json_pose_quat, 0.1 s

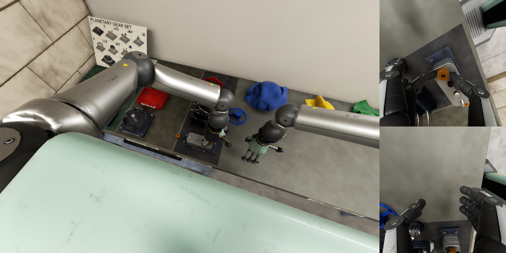R 435 -186 930, 0 0 -100, -100 -1 0, 70, tips 0 -45 145, 23 43 147, 0 43 147, -23 43 147. L 420 11 933, 0 0 -100, -84 54 0, 23, tips 0 22 145, 23 -78 145, 0 -19 147, -23 -81 144. Base. Head 19 62. Camera 117 19 1638, 44 15 -88, 33 -95 0
{"right": {"position": [0.435, -0.186, 0.930], "rotation": [0.002, -0.709, 0.705, 0.000], "gripper": 0.070, "thumb": [0.000, -0.045, 0.145], "index": [0.023, 0.043, 0.147], "middle": [0.000, 0.043, 0.147], "ring": [-0.023, 0.043, 0.147]}, "left": {"position": [0.420, 0.011, 0.933], "rotation": [0.001, -0.480, 0.877, -0.002], "gripper": 0.023, "thumb": [0.000, 0.022, 0.145], "index": [0.023, -0.078, 0.145], "middle": [0.000, -0.019, 0.147], "ring": [-0.023, -0.081, 0.144]}, "base": [0.000, 0.000, 0.000], "head": [0.331, 1.083]}

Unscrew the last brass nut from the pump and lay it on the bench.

{"right": {"thumb": [0.000, -0.044, 0.145]}, "left": {"position": [0.420, 0.012, 0.937], "rotation": [0.002, -0.344, 0.939, -0.002], "gripper": 0.024, "middle": [0.000, -0.020, 0.147], "ring": [-0.023, -0.080, 0.144]}}
